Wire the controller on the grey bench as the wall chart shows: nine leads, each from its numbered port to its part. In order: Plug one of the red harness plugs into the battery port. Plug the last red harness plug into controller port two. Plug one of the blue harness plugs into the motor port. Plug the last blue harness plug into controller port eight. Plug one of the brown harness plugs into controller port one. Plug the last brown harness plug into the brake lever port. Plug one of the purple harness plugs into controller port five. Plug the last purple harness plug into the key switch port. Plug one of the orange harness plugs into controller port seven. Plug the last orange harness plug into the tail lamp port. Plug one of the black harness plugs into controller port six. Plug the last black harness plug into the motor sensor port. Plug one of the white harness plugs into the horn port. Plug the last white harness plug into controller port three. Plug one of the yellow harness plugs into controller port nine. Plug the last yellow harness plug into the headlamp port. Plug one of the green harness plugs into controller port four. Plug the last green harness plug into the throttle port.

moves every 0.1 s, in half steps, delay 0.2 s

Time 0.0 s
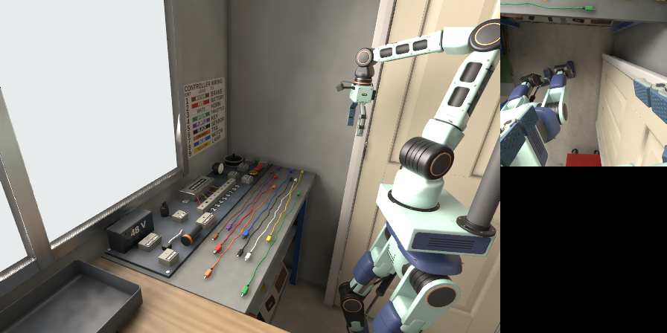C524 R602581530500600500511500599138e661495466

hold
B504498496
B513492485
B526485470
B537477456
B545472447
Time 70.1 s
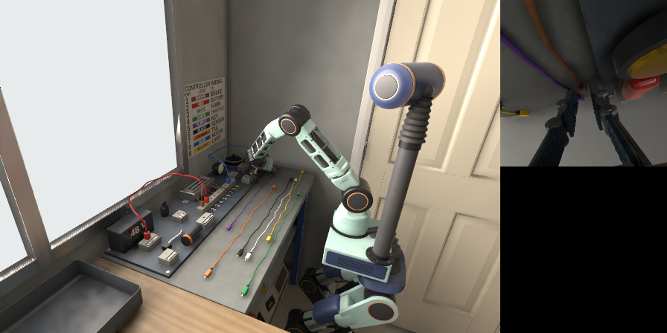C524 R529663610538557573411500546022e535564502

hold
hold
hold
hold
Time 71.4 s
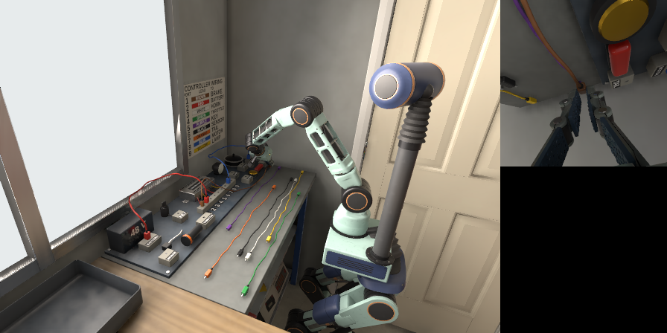C524 R524645602537569562415498552012e551552501

R455432410464520524500
R453442404464522524500
R454450402465522522500
R453460399466520520500
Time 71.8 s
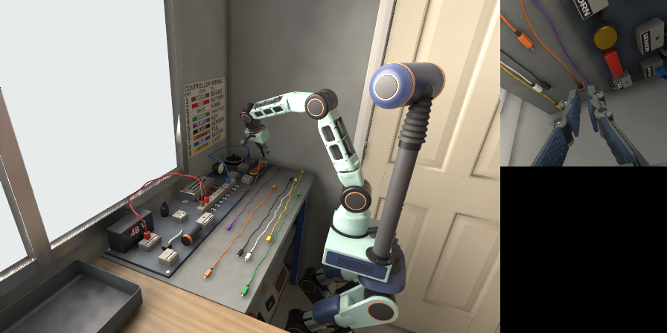C524 R516630586530587540422498563012e558548500

R454466398469520520500
R454472395471522521500
R453478392471522521500
R455484393474522521500
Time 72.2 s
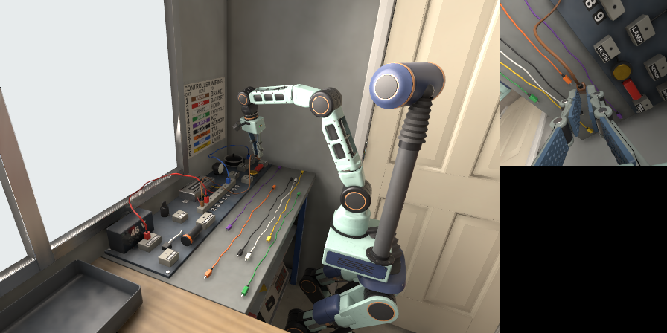C524 R506621565519597515433502574012e561547499

R455488393475522519500
R456490392477522518500
R454494390477522518500
R454496388480522518500
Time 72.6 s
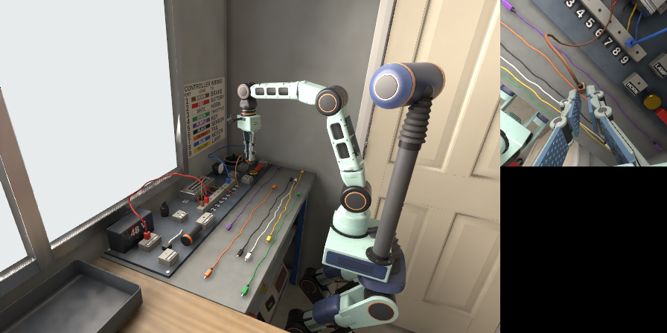C524 R496616542504600494445508583012e565544496

R457498390483522517500
R457500387485524519500
R455500386487524518500
R456500384489524516500
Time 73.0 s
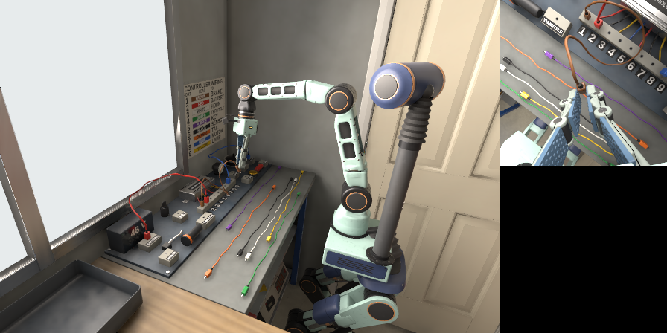C524 R486616518489598481458513590012e571541491

R457500383491524516500
R457498383494524515500
R456498382497524515500
R456500382499524516500
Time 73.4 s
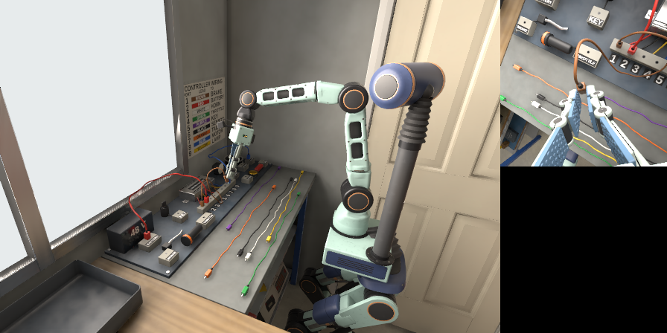C524 R476616493473593477473516595012e579539485

R456502382501524516500
R452504379504524515500
R448510379505524513500
R441524386508522513500
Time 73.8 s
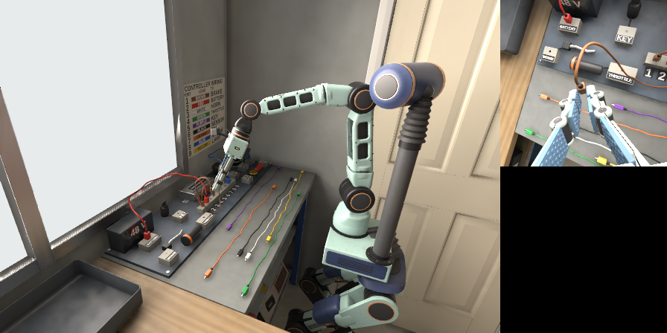C524 R464616464458589484491513599012e580539480

R437540395510522514500e433522449
R430564415512520514500
R430582439512516514500
R433592470510512510500
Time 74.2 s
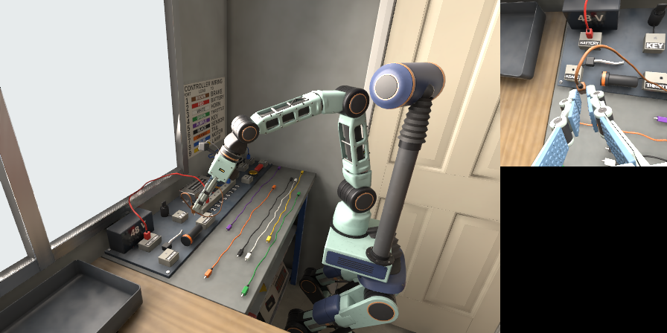C524 R453621442450586496505508600012e570542473

R444586493505508506500
R458568505502504504500
R473548508503502502500
R487526505
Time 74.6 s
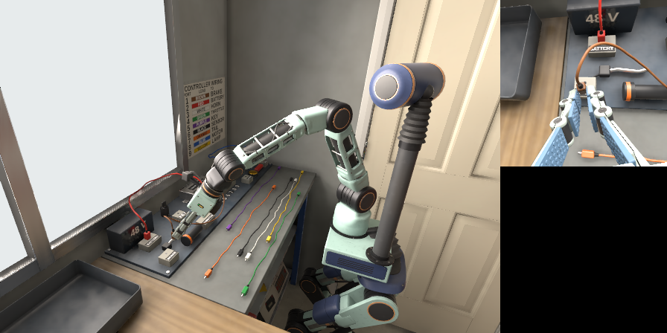C524 R438641433444583508515501599012e552552460

hold
R501500503
hold
hold
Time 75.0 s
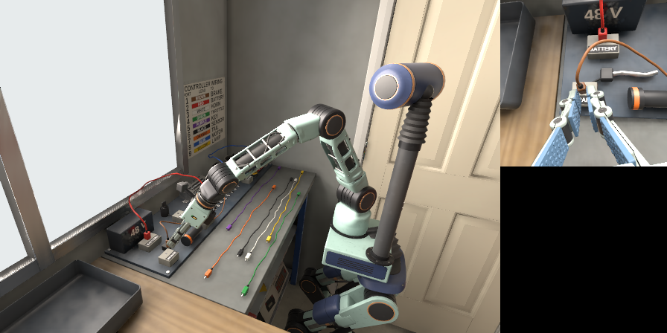C524 R436646434444582509516500599012e550553459

hold
R496512499
R491524496
R487526498
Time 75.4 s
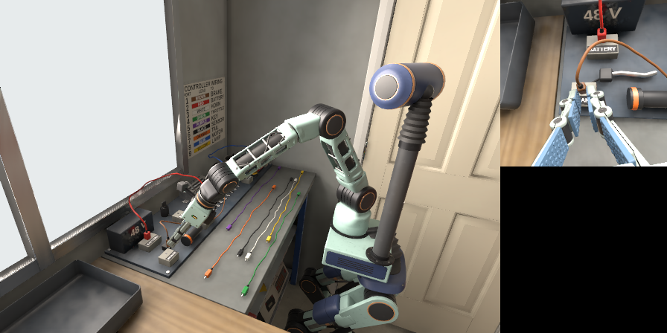C524 R436646434444582509516500599012e550553459

R487520501
R493516503
R499512502
R502508501
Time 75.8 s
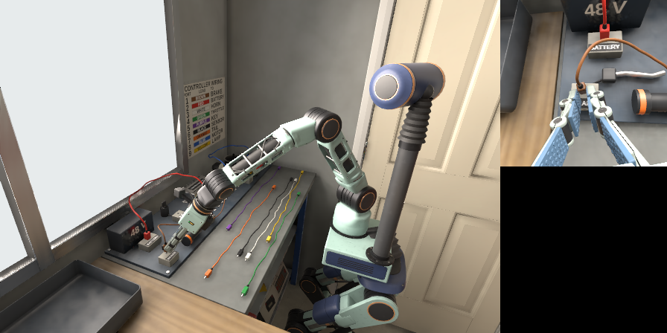C524 R433651434444582509516500599012e547556457

hold
hold
R502512501
R502518501
R502524501
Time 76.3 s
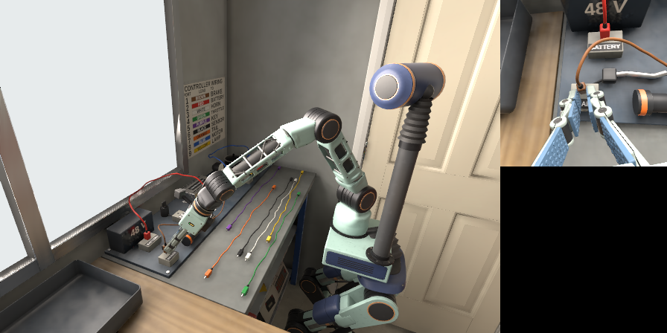C524 R433651434443582509515500599012e547556457

R502528501499500497500
hold
R500522500
R500506500
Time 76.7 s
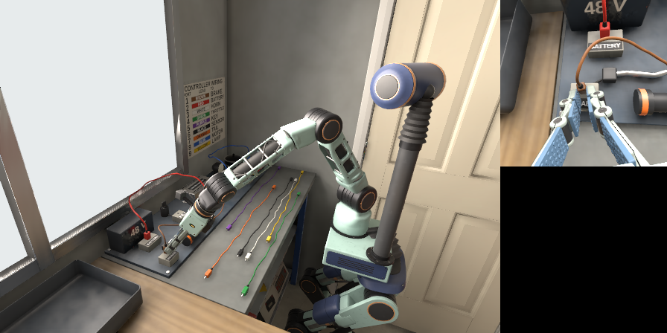C524 R433652434442581509515501599012e547556456

R502496501
R502494501
hold
hold
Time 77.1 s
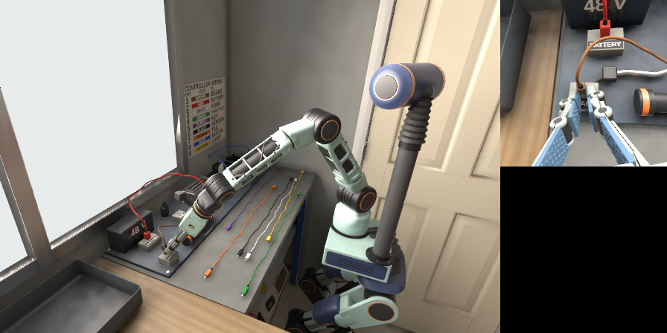C524 R433653434443582509515500599012e546556457

R503498499
R503504499
R503512499
R503518499
hold
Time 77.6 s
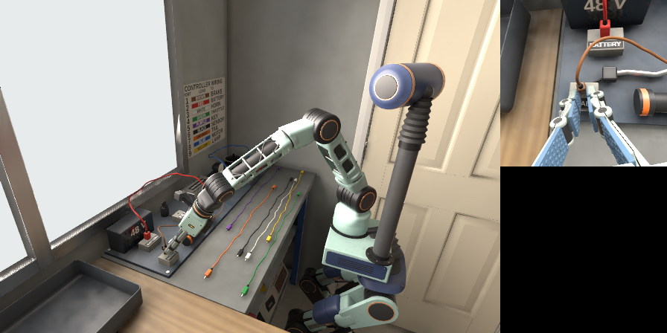C524 R433653434443582509515500599012e546556457

hold
R502508501
R502500501
R502498501
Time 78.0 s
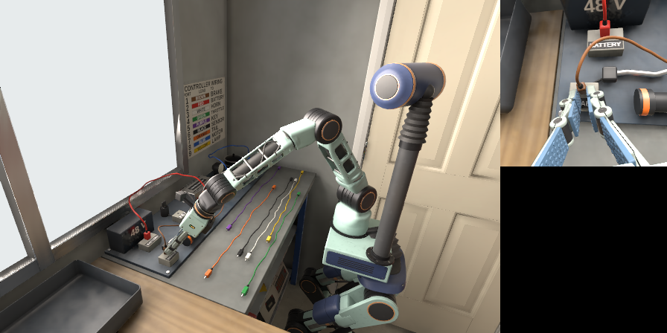C524 R433653434442581509515501599012e547556456

hold
hold
R503498499501500498510
hold
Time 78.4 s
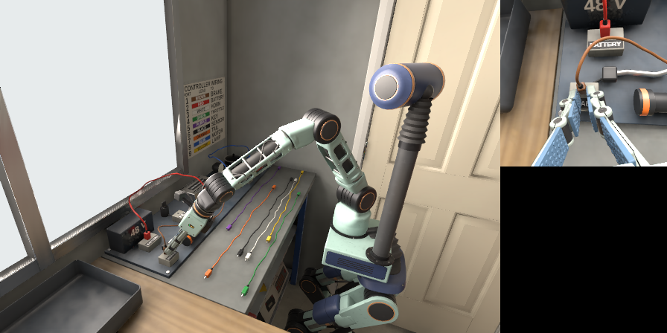C524 R433653434443582508515500599012e546556457

hold
hold
R504492501
R513476499
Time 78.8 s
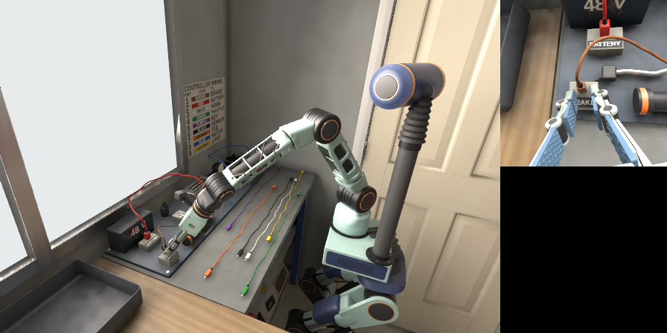C524 R434653434444582509515500599022e546556457

R522454496498502499500
R532438493497506498500
R541426497493514493518
R545420502490524486500
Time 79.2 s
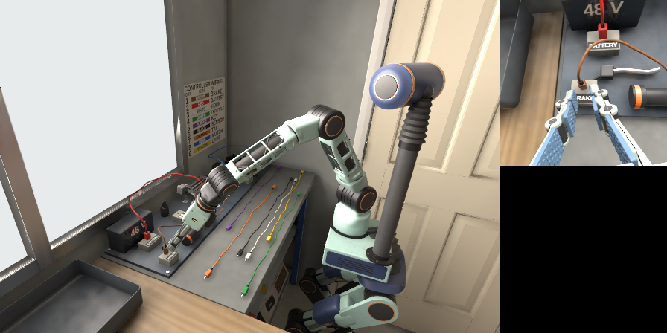C524 R438644433445583509517501598022e552552459

R549422514485534480500
R554430530477542474500
R556440549471546472500
R554456562467544470500
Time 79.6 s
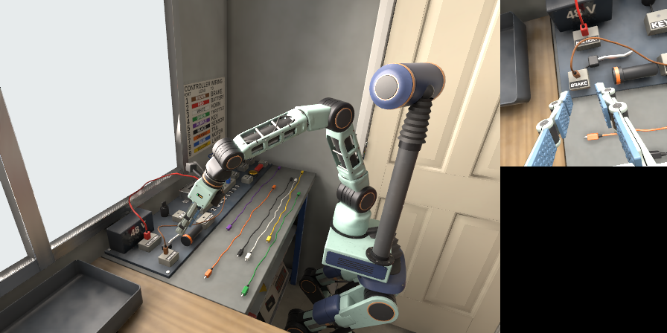C524 R447629435456589511536507593040e557549462

R549470573466542469500
R545480580463542469500
R544490584459540471500
R542496587456540472500
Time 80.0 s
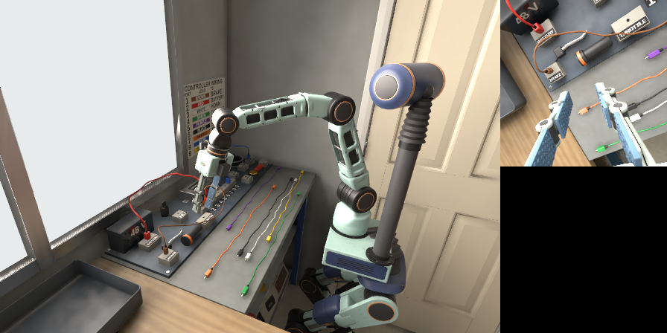C524 R459620449477597498567517572040e560546470

R541500592456540472500
R541508592455540474500
R541518592454540475500
R540528589454540478500
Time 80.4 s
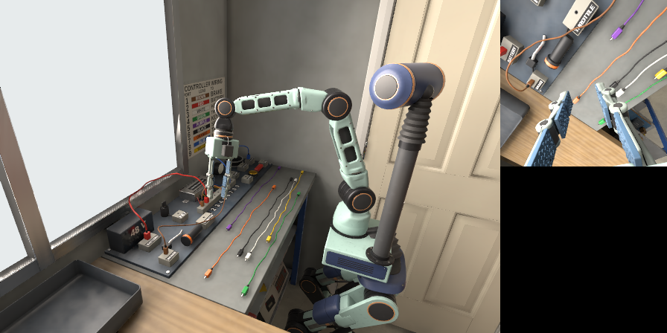C524 R469619468492595470588521542040e562544480

R536544581458540480500
R533562569458542483500
R523580550459542486500
R514592529459544489500
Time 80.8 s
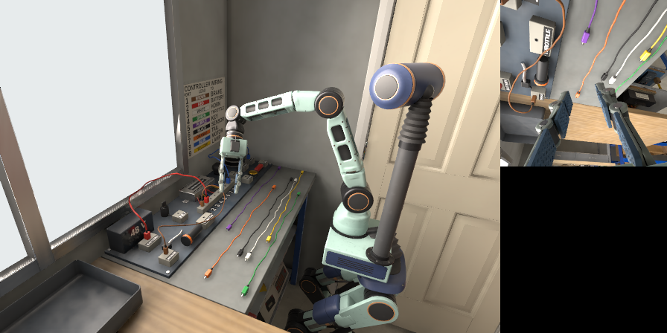C524 R478629488490579439599514501040e560546493

R505592511465542490500
R500586500473538493500
R497568493481528496500
R497548491490520498500
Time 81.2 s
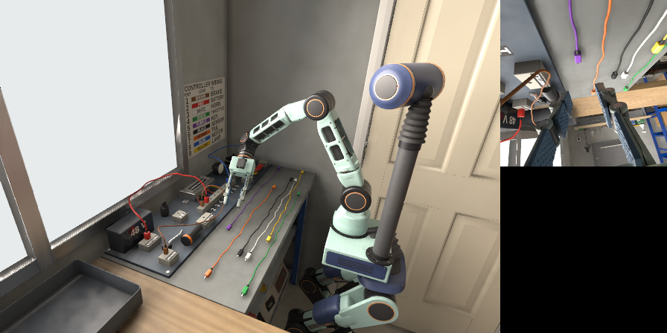C524 R480647491475563426596504471040e555550500

R498528492496512499500
R501512496
hold
hold
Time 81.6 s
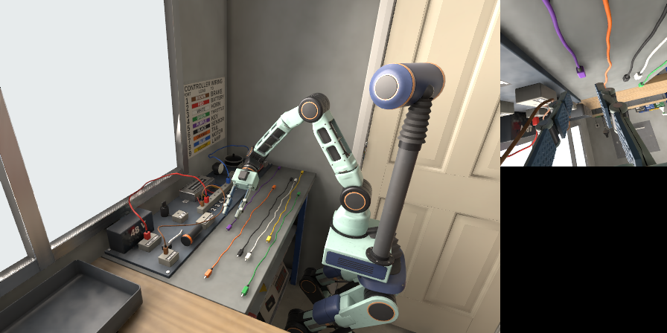C524 R480656490466557425591500459040e551553503

hold
R496514488501500498482
R493526475
R493532478
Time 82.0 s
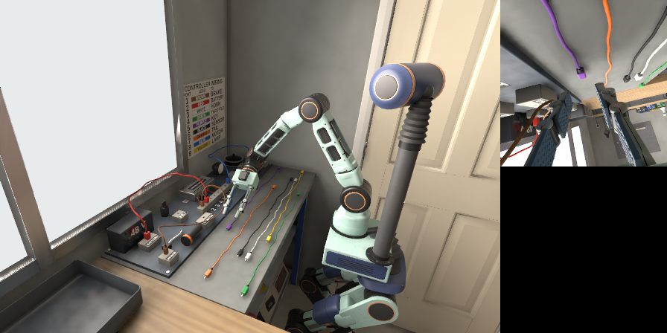C524 R480657489466557425591500459040e551553503

R497526491
R499520497
R498514499
hold
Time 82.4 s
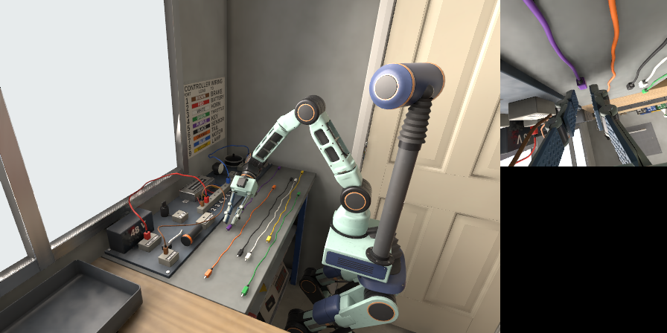C524 R479662486467558425591500459022e548555504

R500502500
R500500500500500500478
hold
hold
hold
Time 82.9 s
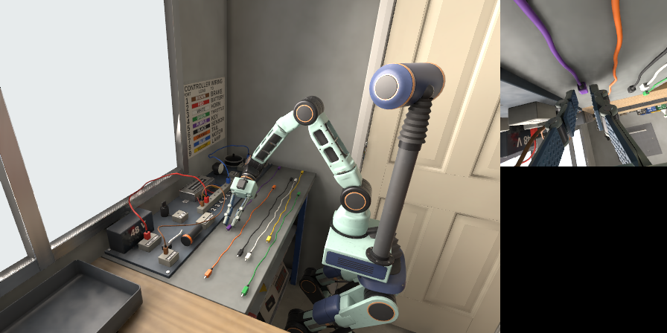C524 R478664486467558425591500459020e547556504

hold
hold
hold
hold
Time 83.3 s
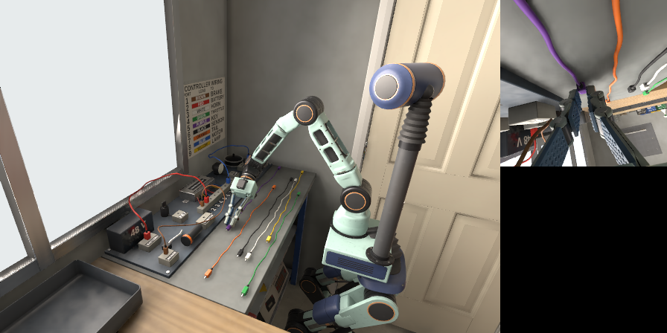C524 R478664486467558425591500459012e547556504

R502484504502498501500
R505464511505494503500
R505440518514484507500
R504426522522472510500
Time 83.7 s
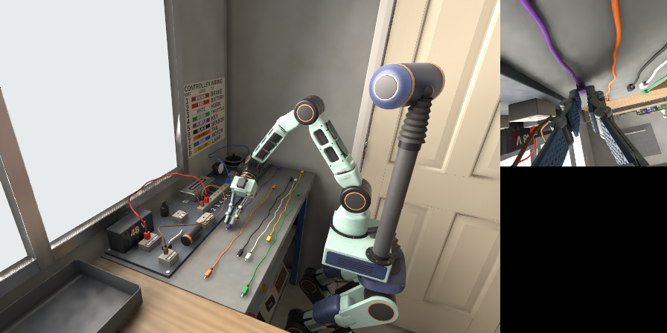C524 R479660487467558426592502461012e549554503

R503416527531464514500
R503410531538462519500
R506408533544464521500
R508414535547466520500
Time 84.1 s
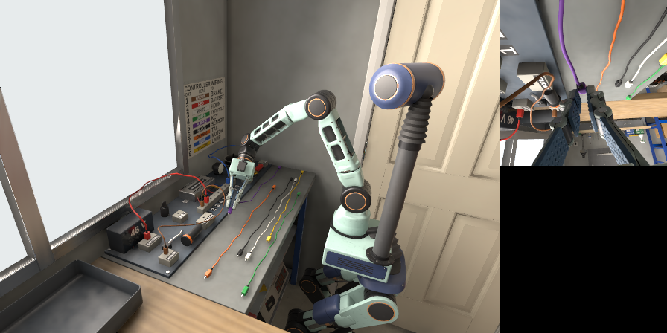C524 R479645492476569432597516482012e556549499

R508418542551468521500
R506426548551470521500
R506438555553470522500
R505454562554472520500
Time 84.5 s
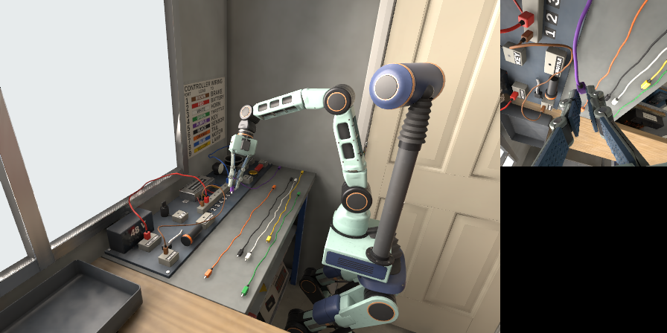C524 R481626500478587456594531515012e569543491

R504472568554472520500
R501490572554472520500
R496510573554470520500
R489526568552468519500
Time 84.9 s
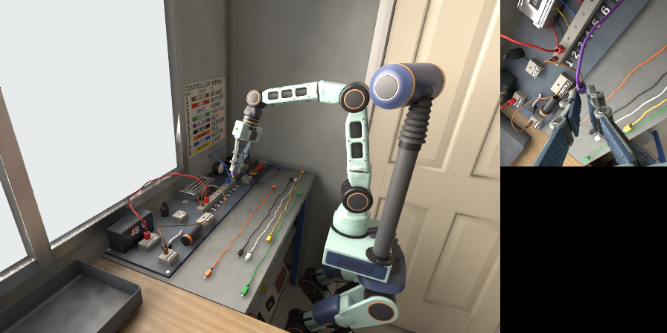C524 R482617517469595491580531552012e583539486

R481546560551466518500
R473560549547464516500
R468572539541466511500
R465580529533470508500
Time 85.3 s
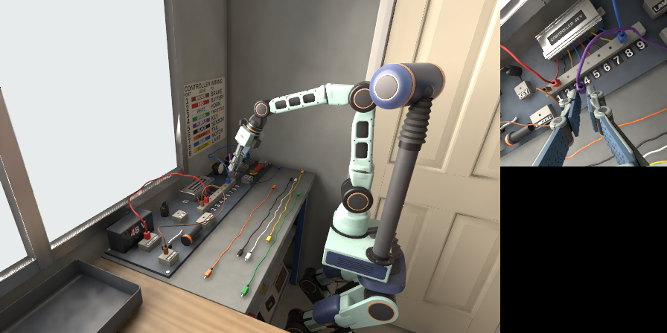C524 R479624529458589514562517577012e587538485

R466578520523476506500
R471568514514484505500
R476554510506492502500
R483538507502496501500
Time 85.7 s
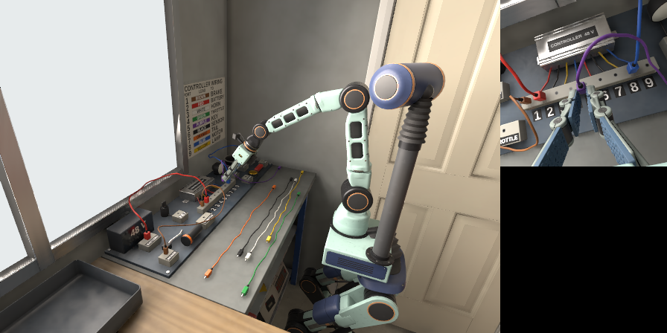C524 R471641535448582523542501591012e578540487

R492518504
hold
R501502498
hold
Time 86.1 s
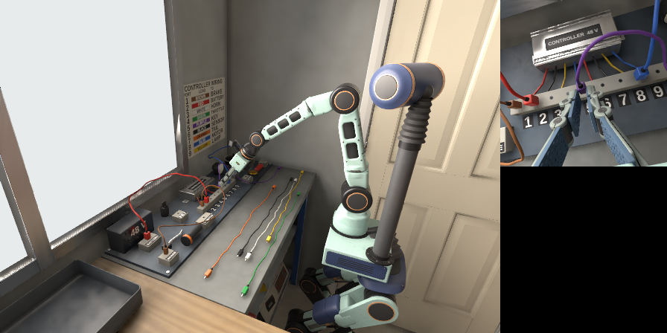C524 R469646536447582523540500591012e573541489

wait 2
R496514502502500501500
R492526504
R488528506
R491520506
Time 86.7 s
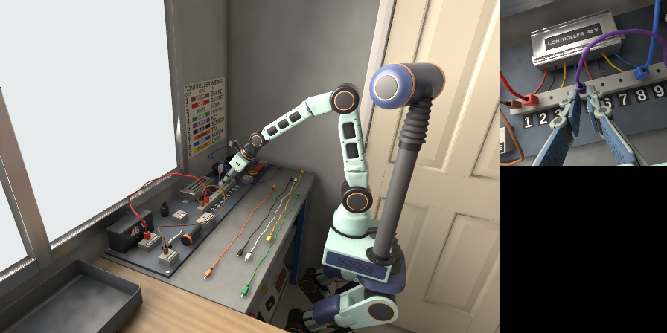C524 R468648536447582524541500591012e571542489

R495516504
R500512500
R500510500
hold
